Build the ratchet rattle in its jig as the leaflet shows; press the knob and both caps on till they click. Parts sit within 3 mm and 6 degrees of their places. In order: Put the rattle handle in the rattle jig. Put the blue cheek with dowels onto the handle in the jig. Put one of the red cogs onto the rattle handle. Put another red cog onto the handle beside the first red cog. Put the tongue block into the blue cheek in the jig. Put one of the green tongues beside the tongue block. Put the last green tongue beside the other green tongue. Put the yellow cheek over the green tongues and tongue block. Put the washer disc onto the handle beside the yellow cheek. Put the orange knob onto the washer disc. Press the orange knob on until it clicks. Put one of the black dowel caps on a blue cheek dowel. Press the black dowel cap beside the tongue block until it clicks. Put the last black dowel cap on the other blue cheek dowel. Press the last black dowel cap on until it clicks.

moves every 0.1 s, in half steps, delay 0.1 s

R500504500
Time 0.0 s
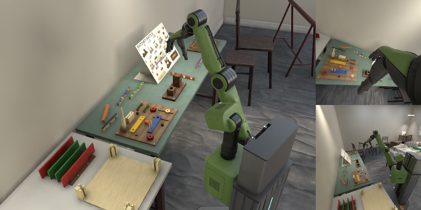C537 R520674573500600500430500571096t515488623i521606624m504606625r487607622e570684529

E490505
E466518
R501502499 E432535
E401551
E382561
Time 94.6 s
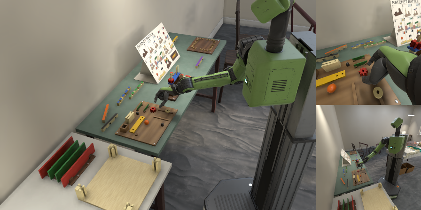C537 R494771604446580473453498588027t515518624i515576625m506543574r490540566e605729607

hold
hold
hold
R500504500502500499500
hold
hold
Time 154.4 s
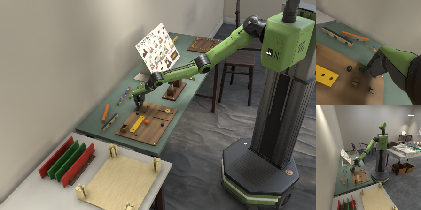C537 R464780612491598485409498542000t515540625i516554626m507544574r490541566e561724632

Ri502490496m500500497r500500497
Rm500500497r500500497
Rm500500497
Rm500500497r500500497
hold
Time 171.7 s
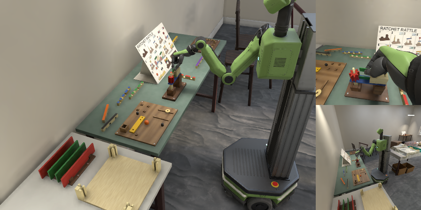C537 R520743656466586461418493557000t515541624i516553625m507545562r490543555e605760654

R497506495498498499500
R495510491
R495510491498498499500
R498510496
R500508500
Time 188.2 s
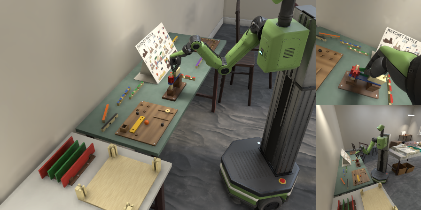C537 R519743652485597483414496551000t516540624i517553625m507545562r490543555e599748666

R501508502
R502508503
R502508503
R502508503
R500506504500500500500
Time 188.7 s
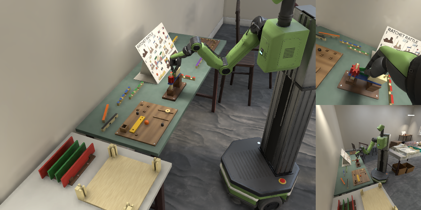C537 R520745653485597484414495551000t516540624i517553625m507545562r490543555e601749666

R499506503
R501508502500500500500
hold
hold
hold
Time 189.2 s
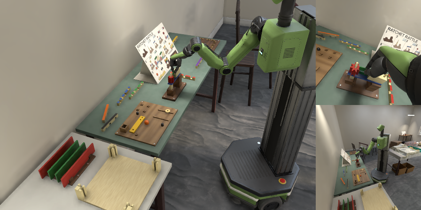C537 R520746653484597484414495552000t516540624i517553625m507545562r490543555e602749667

hold
R500506500
hold
R500506500
hold
hold
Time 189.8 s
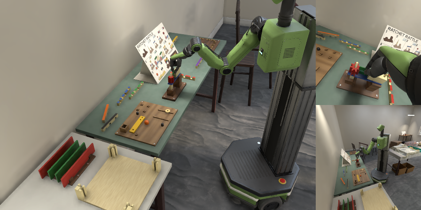C537 R520746653484597484414495552000t516540624i517553625m507545562r490543555e602750667

hold
R500500500
R498498501
R493498500498502501500
R487498499497502499500
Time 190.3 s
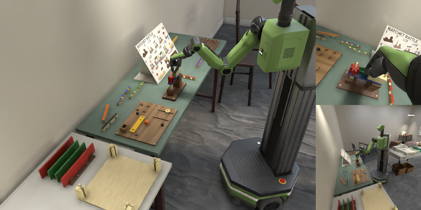C537 R520746653484597484415495552000t516540624i517553625m507545562r490543555e602749667

R489500498497502499500
R494502499
hold
hold
hold
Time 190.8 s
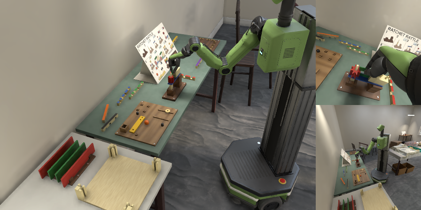C537 R518746653484597483415496553000t516540624i517553625m507545562r490543555e600749666

R500504500
R500506500
R500508500
hold
R500506500
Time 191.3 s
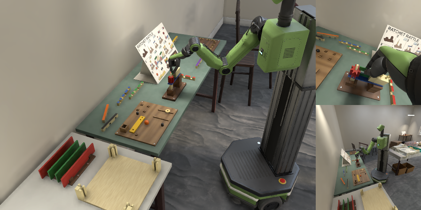C537 R518746653484597483415496553000t516540624i517553625m507545562r490543555e601749666

R500506500t500510497
R501506502
hold
hold
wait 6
R503506501
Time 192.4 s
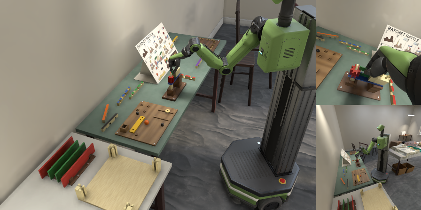C537 R518746653484597483415495553000t516541625i517553625m507545562r490543555e601749666

hold
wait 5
R500502500
R500498500499502498500
R498498501
R498498501
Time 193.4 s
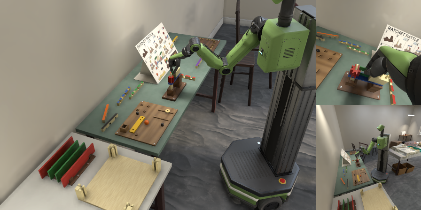C537 R518746653484597482416496553000t516541625i517553625m507545562r490543555e601749666

hold
R500502500
R500506500
R500508500
R500506500
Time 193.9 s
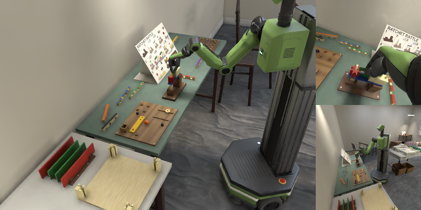C537 R518746653484597482416496554000t515541625i517553625m507545562r490543555e600749666

R500506500
R500506500
hold
R500504500
hold
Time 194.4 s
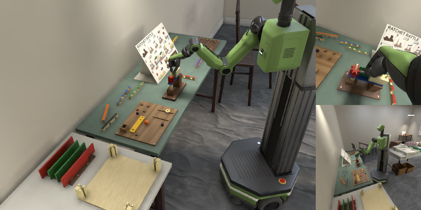C537 R518747653484597482416496554000t515541625i517553625m507545562r490543555e601749667

hold
hold
R501502502t502510496
R502504503500502500500
R502504503
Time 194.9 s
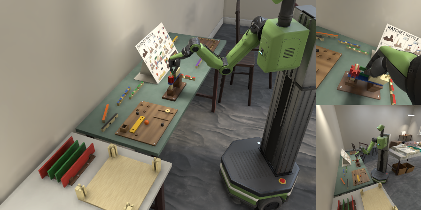C537 R518747654484597482416496554000t516541624i517553625m507545562r490543555e601749667

R502504503
hold
R501506502
R501508502
R501508502
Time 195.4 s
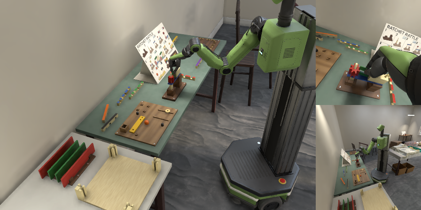C537 R519748654484597483416496555000t516541624i517553625m507545562r490543555e602749667

R500508500
R500508500
hold
hold
hold
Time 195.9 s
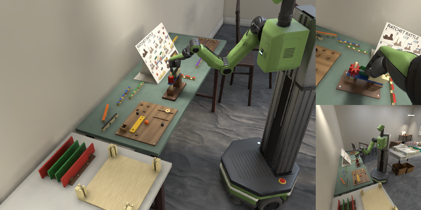C537 R519749654484597483416496555000t516541624i517553625m507545562r490543555e602750667

R500500500
R500498500503498501500
R502496499504496500500
R502498499504494500500
hold
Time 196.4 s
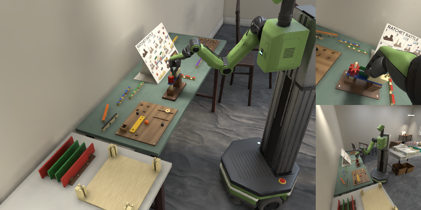C537 R519748654484597484415495553000t516541624i517553625m507545562r490543555e602750668

R500502500502498499500
R500502500502498499500
hold
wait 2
R500504500
R500508500
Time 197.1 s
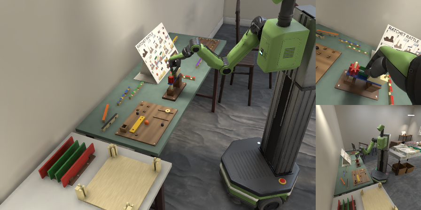C537 R519748654485598485414495551000t516541624i517553625m507545562r490543555e602750667

R500510500
R500508500
R499508498
R499508498
R502506499
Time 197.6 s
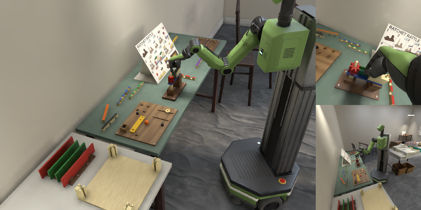C537 R519749654485598485414495551000t516541624i517553625m507545562r490543555e603750667

R502504499
hold
hold
R500504500
R500506500
R498508501
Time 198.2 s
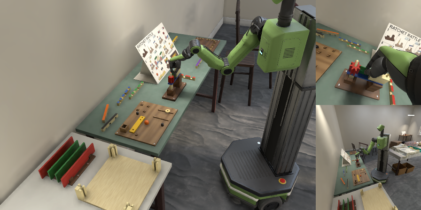C537 R519750654485598485414495551000t516541624i517553625m507545562r490543555e603750667

R497508499
R499508498
hold
R500506500500500500500
hold
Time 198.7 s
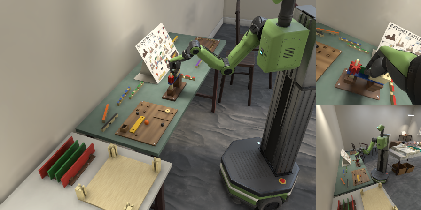C537 R519751654485598485414495551000t516541624i517553625m507545562r490543555e604751668

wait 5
R500504500
hold
hold
Rt501505498i501495498
Rt499500500i500499500
Rt500499500i500502500
Rt500497500i500503500
Rt500496500i499504500
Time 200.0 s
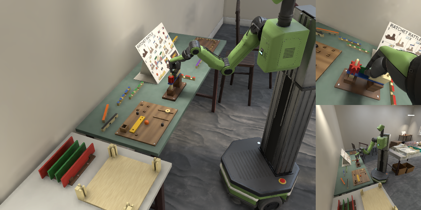C537 R519752654485598485414495551000t516539624i517555626m507545562r490543555e604751668

Rt500494500i499506500m500500502r500499503
Rm500499507r500499505
Rm500499505r500499505
Rm499499507r500499505
Rm499500505r500499505
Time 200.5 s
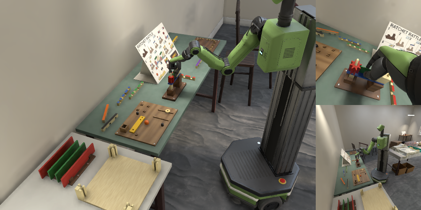C537 R519752654485598485414495551005t516533624i516561625m507544568r490542560e604751668

R502492499m500500505r500499504
R502474499t499499500m500500503r500499503
R500454500501502502500m500500502r500499502
R500438500503502501500
R501434502
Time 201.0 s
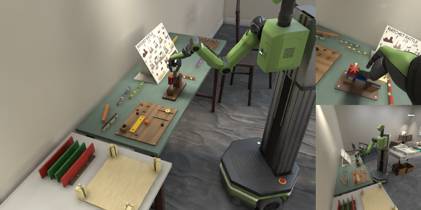C537 R519745655484598485414494551005t515532624i516561626m506544574r490540565e601749667

R500436500
R500454500
R502478499
hold
R500502500
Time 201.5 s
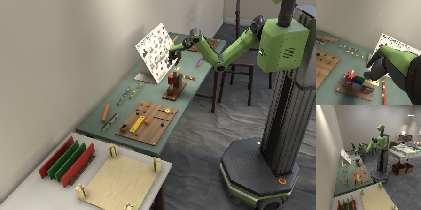C537 R519732655485598487415494552006t515532624i516561626m506544574r490540566e592744666

hold
Rt500499500i499503500
Rt500490502i498514502
Rt500474503i498529502
Rt500463500i499536499
Rt501466497i501531496
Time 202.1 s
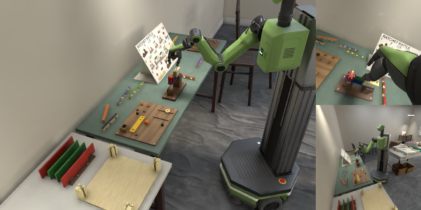C537 R519733655485598486415494552032t515516627i514581628m506544574r490540566e592744666

Rt500479496
Rt500490497
hold
hold
B500500501
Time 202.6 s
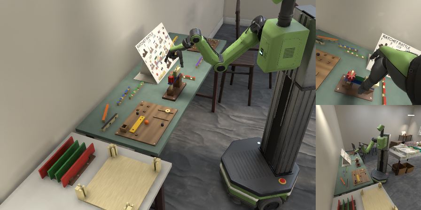C537 R519733655485598486415494552071t515488623i515605624m506544574r490540566e592744666

B500500508
B500500520
R499502498 B500500533
B500500545
B500500555
